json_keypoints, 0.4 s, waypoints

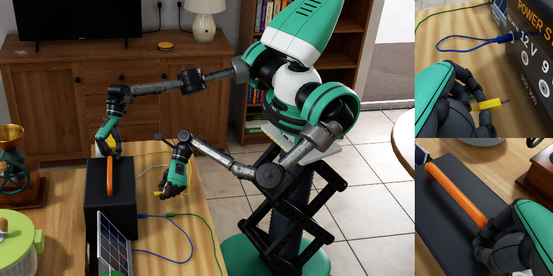R 686 -79 1021, -21 42 -88, 97 20 -14, 0, tips 14 41 124, 21 51 125, 4 50 125, -12 48 120, -27 53 110. L 574 28 890, 49 -11 -86, -23 -97 0, 2, tips 18 -34 106, 19 -58 108, 6 -44 63, -10 -42 57, -22 -41 51. Base. Camera 1062 1269 1980, -40 -74 -54, -89 45 4
{"right": {"points": [712.1, -128.8, 1126.9, 676.8, -80.7, 1022.3, 696.2, -76.7, 1019.5], "thumb": [14.3, 41.4, 124.0], "index": [21.3, 50.9, 125.4], "middle": [3.8, 49.8, 124.6], "ring": [-11.7, 48.1, 119.9], "little": [-27.5, 53.0, 109.6]}, "left": {"points": [514.8, 41.6, 993.2, 571.5, 16.9, 889.8, 576.7, 38.7, 889.8], "thumb": [17.8, -33.9, 106.0], "index": [18.7, -58.3, 108.0], "middle": [6.3, -44.5, 63.1], "ring": [-10.2, -41.9, 56.6], "little": [-21.6, -40.7, 51.4]}, "base": [0.0, 0.0, 0.000]}

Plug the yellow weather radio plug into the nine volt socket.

{"right": {"points": [710.9, -128.9, 1117.5, 674.3, -80.4, 1013.5, 693.7, -76.4, 1010.5], "thumb": [15.3, 44.1, 123.3], "index": [21.1, 48.9, 124.7], "middle": [3.9, 48.6, 125.0], "ring": [-12.3, 51.3, 121.8], "little": [-27.5, 53.8, 109.6]}, "left": {"points": [535.0, 33.6, 999.0, 592.3, 10.0, 895.7, 597.0, 29.4, 895.9], "thumb": [17.9, -37.3, 104.5], "index": [18.7, -53.2, 105.0], "middle": [6.4, -44.4, 63.0], "ring": [-9.6, -41.3, 57.3], "little": [-21.4, -41.4, 50.6]}, "base": [0.1, 0.0, -0.001]}
